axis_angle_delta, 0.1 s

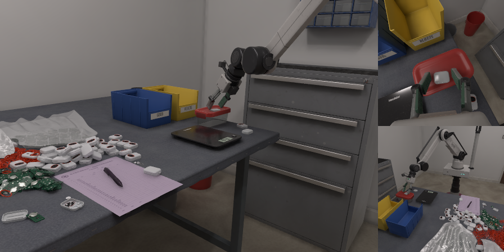R 854 -363 87, 56 -14 -81, -24 -97 0, 54. Camera 123 679 347, 62 -74 -27, -76 -65 3

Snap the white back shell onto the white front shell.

position: 0.0 0.0 -0.9; rotation: 0.04 1.00 -0.07 0.1
